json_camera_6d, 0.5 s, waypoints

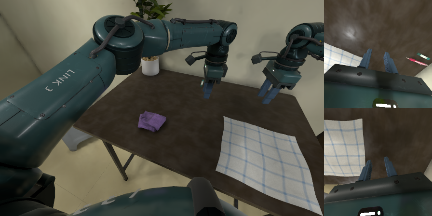R 388 -42 491, 0 73 68, 18 -67 72, 36. L 177 -64 517, 1 73 68, 18 -67 72, 36. Base. Camera 1156, 0 -73 -68
{"right": {"position": [0.388, -0.042, 0.491], "rotation": [-0.984, -0.123, 0.127, 0.176, -0.670, 0.721], "gripper": 0.036}, "left": {"position": [0.177, -0.064, 0.517], "rotation": [-0.984, -0.113, 0.138, 0.178, -0.671, 0.720], "gripper": 0.036}, "base": [0.000, 0.000, 0.000]}

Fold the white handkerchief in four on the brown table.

{"right": {"position": [0.388, -0.042, 0.491], "rotation": [-0.985, -0.118, 0.126, 0.172, -0.672, 0.720], "gripper": 0.036}, "left": {"position": [0.178, -0.064, 0.518], "rotation": [-0.984, -0.113, 0.138, 0.178, -0.671, 0.719], "gripper": 0.036}, "base": [0.003, 0.008, -0.222]}
